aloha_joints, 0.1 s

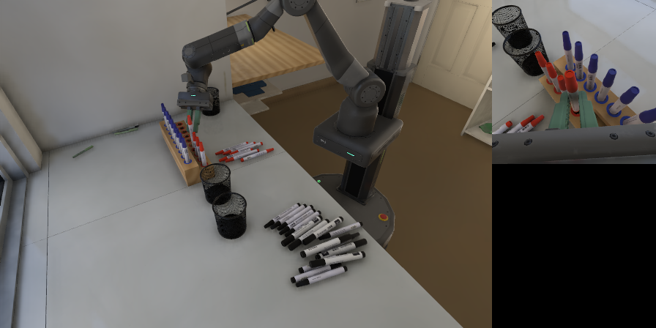R joints 37 47 60 51 66 -92, 645 -298 952, 60 44 -67, 59 -81 0, 12. Torso joints 397. Base. Camera 1084 435 1503, -51 -56 -65, -71 70 -4
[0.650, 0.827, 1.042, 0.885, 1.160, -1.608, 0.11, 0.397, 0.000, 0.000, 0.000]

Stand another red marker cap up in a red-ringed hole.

[0.652, 0.830, 1.042, 0.886, 1.160, -1.612, 0.00, 0.397, 0.000, 0.000, 0.000]
